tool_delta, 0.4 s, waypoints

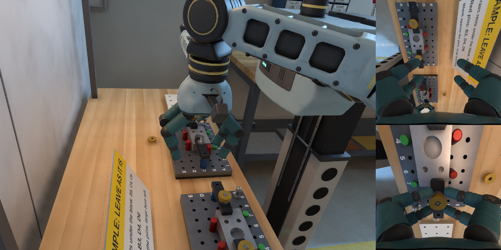R 54 443 801, 0 100 0, -99 0 -17, 16, tips 19 -16 109, 19 17 109, -19 16 109, -19 -17 109. L 41 265 381, 0 100 0, -99 0 -17, 64, tips 19 40 124, 19 -39 124, -19 -40 124, -19 40 124. Base. Camera 516, 4 50 87, 100 -9 0

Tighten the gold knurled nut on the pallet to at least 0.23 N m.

R499499500500500382490t500505500i500495500m500495500r500505500 L500500500500500500501t500500500m500500500r500500500 B500500500
